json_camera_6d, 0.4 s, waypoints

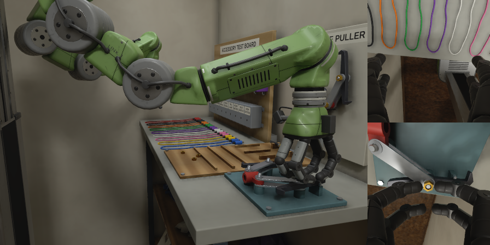R 245 117 554, 3 99 12, 90 -8 42, 15, tips 19 -15 130, 18 16 131, -18 12 129, -18 -12 129. L -136 -80 1205, 1 98 18, 31 17 -94, 126, tips 18 74 147, 18 -74 147, -18 -74 147, -18 74 147. Base. Camera 259, -1 -98 -18
{"right": {"position": [0.245, 0.117, 0.554], "rotation": [-0.429, -0.093, 0.899, 0.903, -0.081, 0.422], "gripper": 0.015, "thumb": [0.019, -0.015, 0.130], "index": [0.018, 0.016, 0.131], "middle": [-0.018, 0.012, 0.129], "ring": [-0.018, -0.012, 0.129]}, "left": {"position": [-0.136, -0.080, 1.205], "rotation": [0.951, -0.062, 0.303, 0.309, 0.172, -0.935], "gripper": 0.126, "thumb": [0.018, 0.074, 0.147], "index": [0.018, -0.074, 0.147], "middle": [-0.018, -0.074, 0.147], "ring": [-0.018, 0.074, 0.147]}, "base": [0.000, 0.000, 0.000]}

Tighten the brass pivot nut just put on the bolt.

{"right": {"position": [0.255, 0.113, 0.567], "rotation": [-0.985, 0.042, 0.165, 0.155, -0.180, 0.971], "gripper": 0.015, "thumb": [0.019, -0.015, 0.130], "index": [0.018, 0.015, 0.131], "middle": [-0.018, 0.015, 0.130], "ring": [-0.018, -0.014, 0.130]}, "left": {"position": [-0.136, -0.080, 1.205], "rotation": [0.951, -0.062, 0.303, 0.309, 0.172, -0.935], "gripper": 0.126, "thumb": [0.018, 0.074, 0.147], "index": [0.018, -0.074, 0.147], "middle": [-0.018, -0.074, 0.147], "ring": [-0.018, 0.074, 0.147]}, "base": [0.000, 0.000, 0.000]}
